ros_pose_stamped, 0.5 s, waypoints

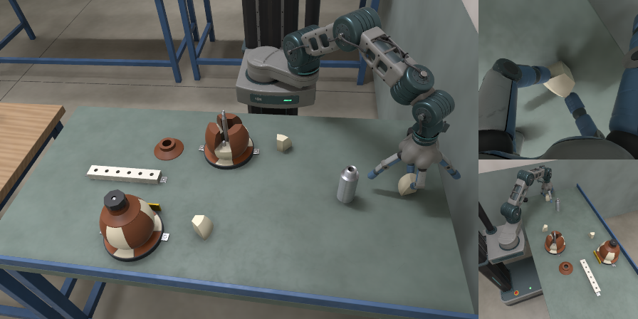R 512 482 909, 0 7 -100, 100 4 0, 35, tips 0 -27 157, 114 0 146, 0 27 157, -114 0 146. Base. Camera 1253 166 1785, -65 -17 -74, -16 98 -9
pose: {position: {x: 0.5118, y: 0.4818, z: 0.9094}, orientation: {x: -0.693, y: -0.720, z: -0.024, w: 0.026}}
gripper: {position: 0.0349}
thumb: {thumb_x: 0.0000, thumb_y: -0.0270, thumb_z: 0.1567}
index: {index_x: 0.1142, index_y: 0.0000, index_z: 0.1464}
middle: {middle_x: 0.0000, middle_y: 0.0269, middle_z: 0.1571}
ring: {ring_x: -0.1140, ring_y: 0.0000, ring_z: 0.1459}
base: {forward: 0.0000, left: 0.0000, turn_left: 0.000}

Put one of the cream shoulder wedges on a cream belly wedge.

pose: {position: {x: 0.5042, y: 0.4692, z: 0.9340}, orientation: {x: -0.702, y: -0.711, z: -0.026, w: 0.022}}
gripper: {position: 0.0203}
thumb: {thumb_x: 0.0000, thumb_y: -0.0180, thumb_z: 0.1537}
index: {index_x: 0.1051, index_y: 0.0000, index_z: 0.1528}
middle: {middle_x: 0.0000, middle_y: 0.0129, middle_z: 0.1510}
ring: {ring_x: -0.1010, ring_y: 0.0000, ring_z: 0.1543}
